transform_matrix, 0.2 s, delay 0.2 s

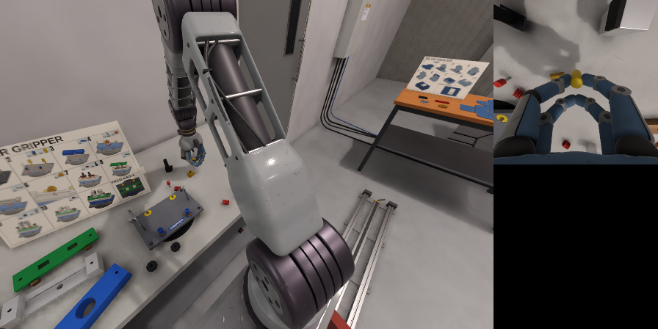R 832 -142 60, 0 0 -100, 1 -100 0, 11, tips 18 -12 146, 18 15 146, -18 4 145, -18 -5 145. Base. Camera 258 129 564, 51 -54 -66, -73 -69 0
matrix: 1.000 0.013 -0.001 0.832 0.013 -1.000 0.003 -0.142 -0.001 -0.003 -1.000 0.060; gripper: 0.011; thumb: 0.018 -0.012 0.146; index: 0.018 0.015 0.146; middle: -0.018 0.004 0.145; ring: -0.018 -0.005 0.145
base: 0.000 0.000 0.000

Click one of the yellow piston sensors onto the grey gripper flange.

matrix: 1.000 0.013 -0.003 0.786 0.013 -1.000 0.003 -0.065 -0.003 -0.003 -1.000 0.090; gripper: 0.000; thumb: 0.018 0.022 0.124; index: 0.018 -0.031 0.112; middle: -0.018 -0.038 0.108; ring: -0.018 0.036 0.109
